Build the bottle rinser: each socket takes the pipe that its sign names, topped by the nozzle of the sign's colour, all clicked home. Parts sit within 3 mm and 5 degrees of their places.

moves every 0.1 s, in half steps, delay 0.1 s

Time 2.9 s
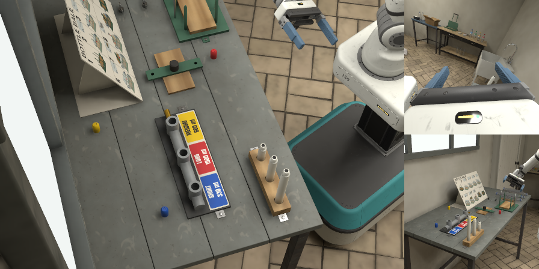C558 R575819518546510412420461454110e618753567

hold
B502500495
B508500482
B516499462
B524499441
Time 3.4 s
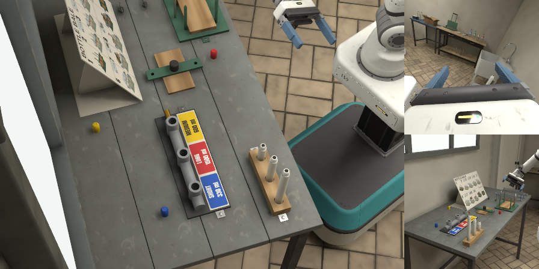C558 R571819519543510410419461456110e616753566

R498500501 B529499425
R498500502 B531498413
B531497406
R500500502 B528497408
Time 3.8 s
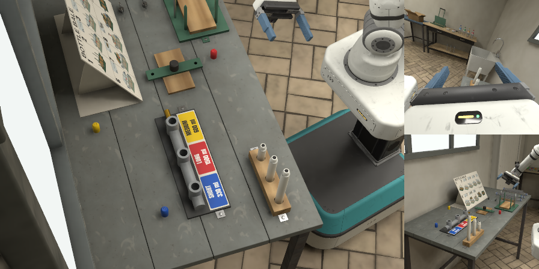C558 R553819525529510405413461469110e605753565

B523496422
B515495442
R502500500 B507493468
hold
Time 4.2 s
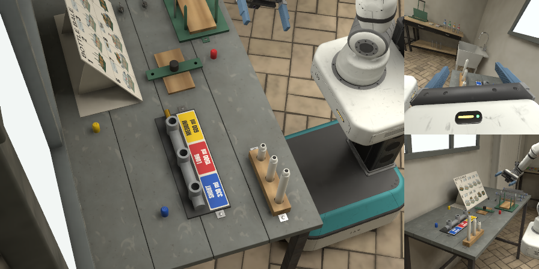C558 R541819534515510402409462482110e599753566

R504498498
R504498498
hold
hold
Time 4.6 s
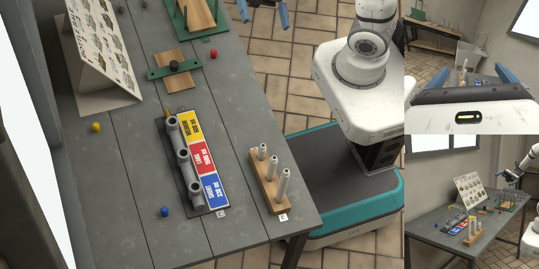C558 R542819534515510402409462483110e599753566

R500508494500500500460 B500500500
R501518488500500500460
R500538474504500498460
R500556464508502495460
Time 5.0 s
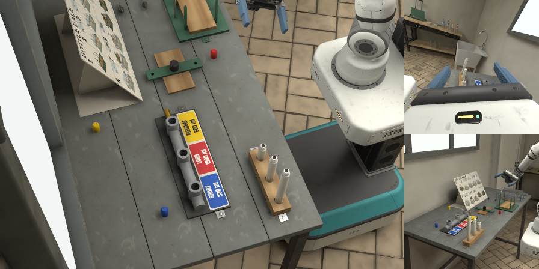C558 R542823531515511402409462482095e597753566

R501572454516504493460
R499582448521506491460
R500586444523506488500
R500586444525508486500
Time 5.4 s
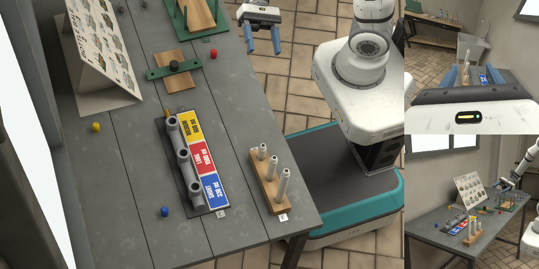C558 R542839521513522403406470481059e593754564

R500586446525508486500
R500586446525510486500
R501586448525510486500
R501584448525510486500
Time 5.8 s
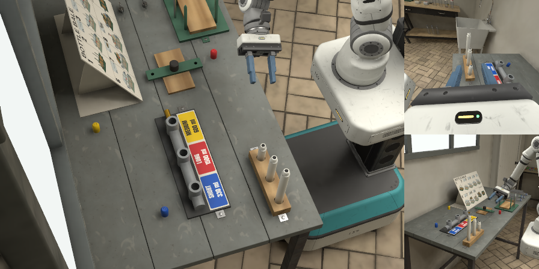C558 R542857510510538408403483483046e587756560

R503584448525510486500
R501586448525512486500
R498586446523512488500
R501584448521512489500
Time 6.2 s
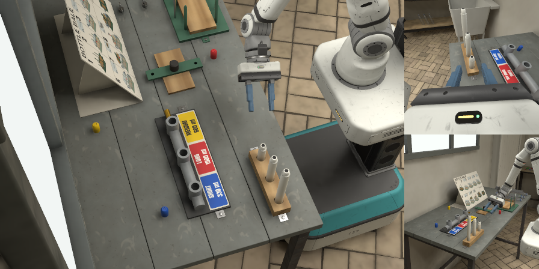C558 R543874499508552415401495488046e578760553

R501576452517510491500
R501566458512506493500
R502546470506504498500
R501528482
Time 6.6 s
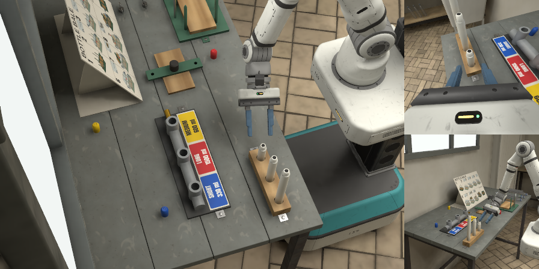C558 R543888490506559420400501492046e569765545

R502512494
R500504498
hold
hold
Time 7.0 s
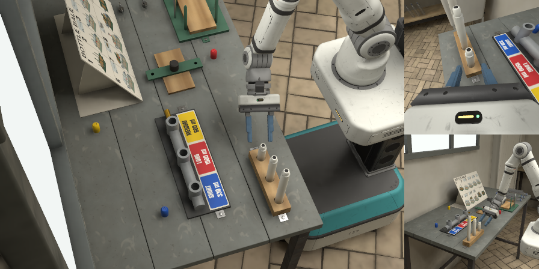C558 R543890489506560420400500493046e567766544

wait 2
R502500494
R503504486
R504510474
R504516464
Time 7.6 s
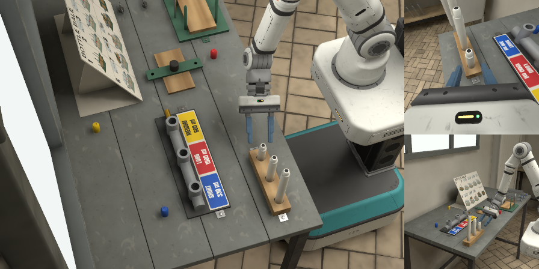C558 R543890487506560420400500493046e567767542

R505518458502500500500
R505516460
R504510472
R503508484500500500460
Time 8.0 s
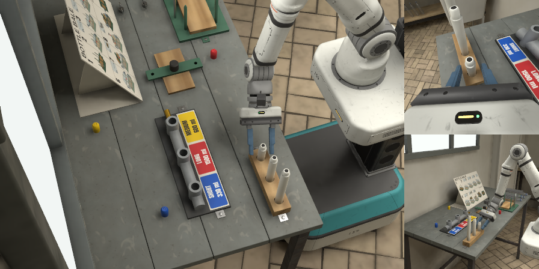C558 R544894479506561421400500493046e565769536

R501504492500500500460
R502502496500500500460
R500498498500500500460
hold
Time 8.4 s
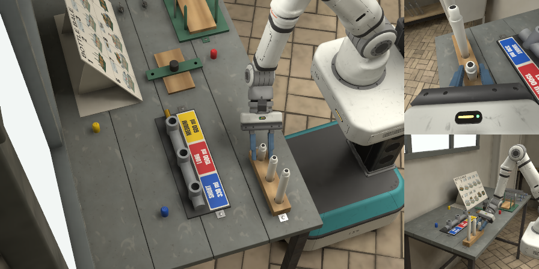C558 R545895478506561421400500493026e565770535

hold
hold
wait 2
R500492500
R500482500
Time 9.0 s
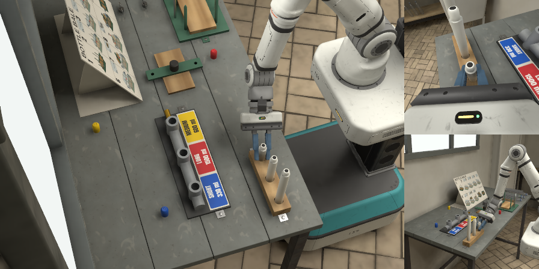C558 R545894477506561421400500493020e566769535

R502466500
R500454500
R492444497
R481442489500502500500
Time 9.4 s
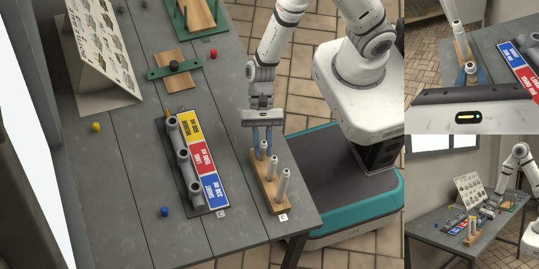C558 R544887477506561421400500493020e573764538

R462452476500504500500
R444464466500506500500
R429474459500508500500
R423478455500510500500
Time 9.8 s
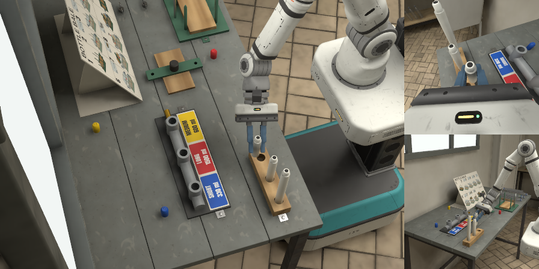C558 R536878472503561421400500496020e576762538

R433482460500508500500
R444484468
R462488478
R477492487498502500500
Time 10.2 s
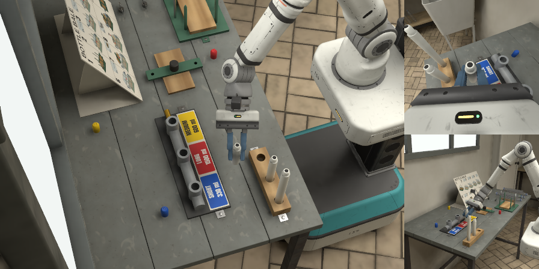C558 R522875465500561421400501500020e573765535

R492498495
hold
R500500500
hold
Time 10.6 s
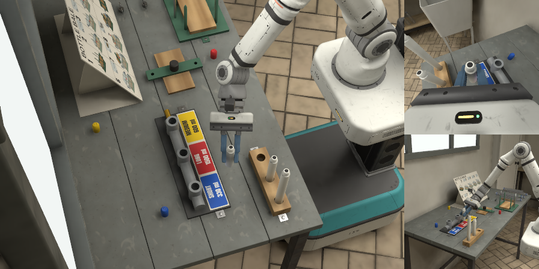C558 R521874463500560420400501501020e572765535

R500498500
R494496496
R483492489
R464492478
R446494468502500502500
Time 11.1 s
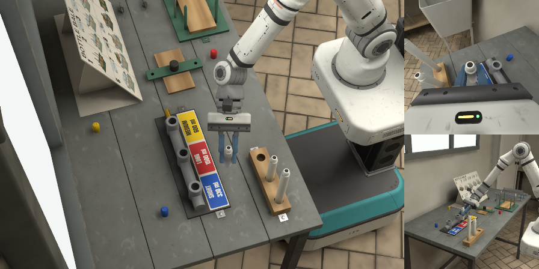C558 R517873461500560420400501501020e571766534

R429500457
R421506453
R427516459
R444522468
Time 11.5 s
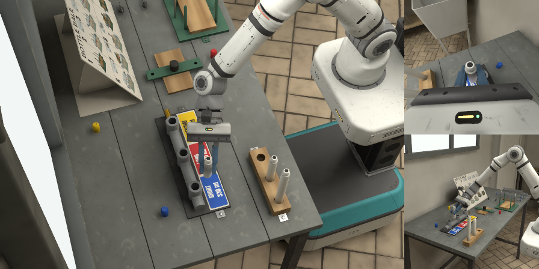C558 R502874452499561421400500501020e562774529

R469524482
R487522493
R496514498
hold
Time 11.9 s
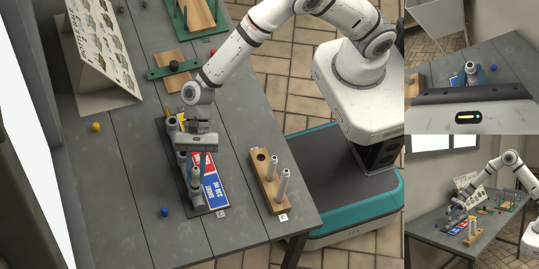C558 R498879450499561421400500501020e558778526

hold
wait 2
R500504500
R500508500
R500512500
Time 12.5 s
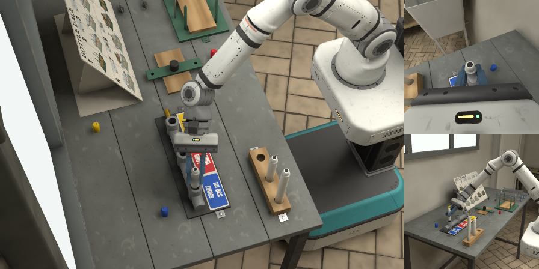C558 R498879449499561421400500501020e557779526

R502514502
R502518502
R500522502
R500526502
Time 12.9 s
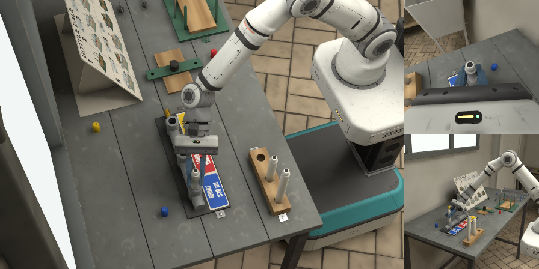C558 R498882449499561421400500501020e556780525

R500524502
R500524502
R500526500502500500500
R500528500504500500500
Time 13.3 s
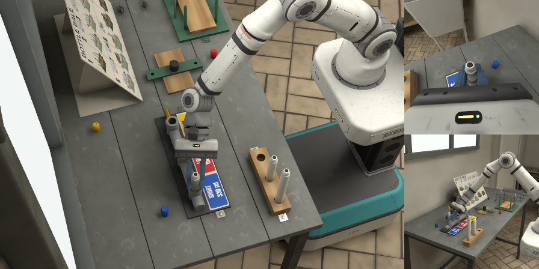C558 R498886449499560420400500501020e554782525

R500534500506500498500
R500534500506500500500
hold
hold
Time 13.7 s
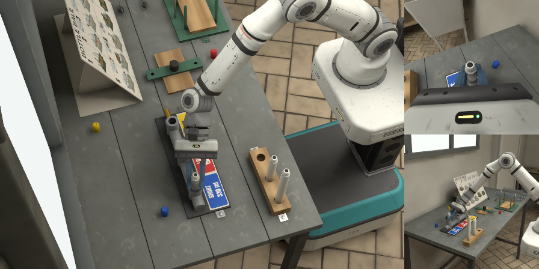C558 R498886449499561421400500501020e554783524

R500524502504500500500
R500514502502500500500
R500504502
R500496502500500500500
hold
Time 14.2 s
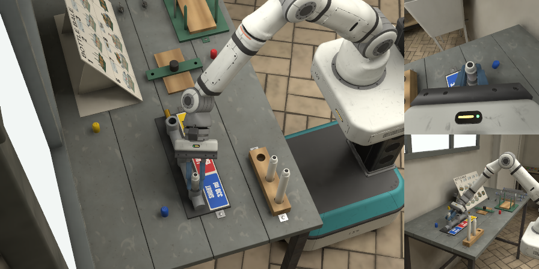C558 R498886449499561421400500501020e554782525

hold
R500496502500500500525
hold
hold
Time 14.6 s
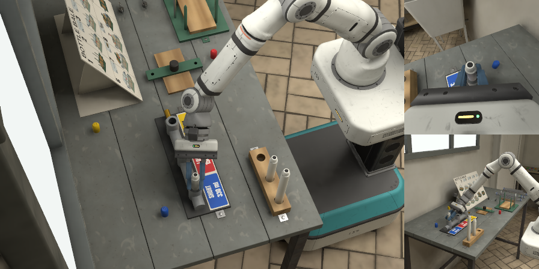C558 R498886449499561421400500501027e555782525

hold
hold
hold
R501496508
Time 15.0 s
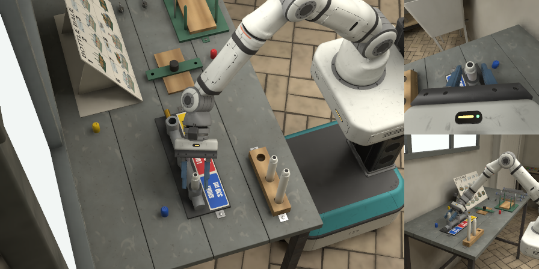C558 R498886450499561421400500501045e555782525

R501492518
R500484534
R499480548
R493480551500498500500
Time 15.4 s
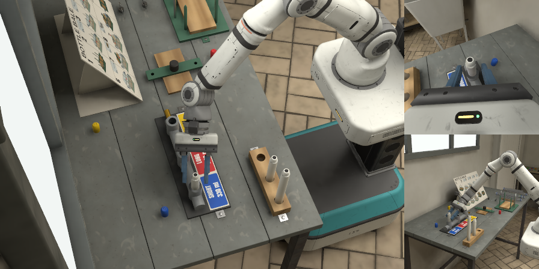C558 R498883456499561421400500501045e556779529

R485486545498496500500
R468500530498490500500
R451514513498482498500
R437528490496476498500
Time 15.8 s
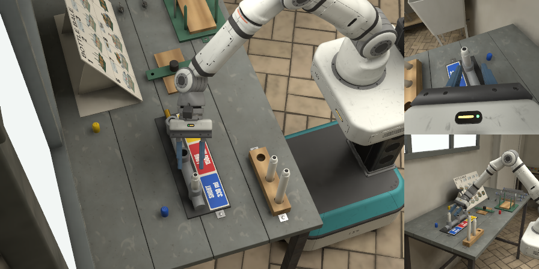C558 R492882462505560420400500494045e551782532

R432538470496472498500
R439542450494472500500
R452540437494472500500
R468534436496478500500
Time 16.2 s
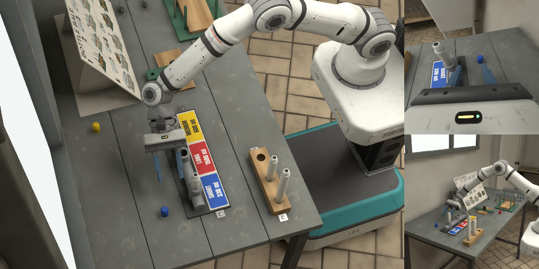C558 R479890453521557421403500474045e537802527

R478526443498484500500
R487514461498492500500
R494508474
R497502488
